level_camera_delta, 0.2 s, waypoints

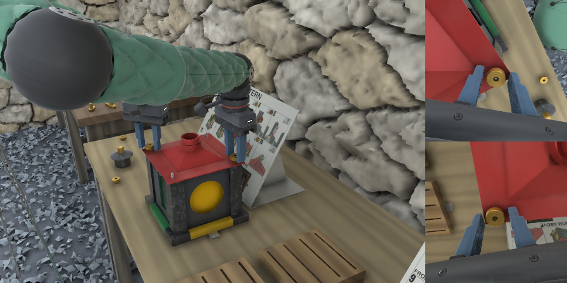R 40 462 888, 0 100 0, -54 0 84, 36. L -185 464 962, -1 100 0, -94 -1 34, 36. Camera 660, -2 43 90, 100 4 0

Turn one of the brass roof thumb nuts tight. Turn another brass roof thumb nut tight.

R500500500500500500464 L501500500500500500464
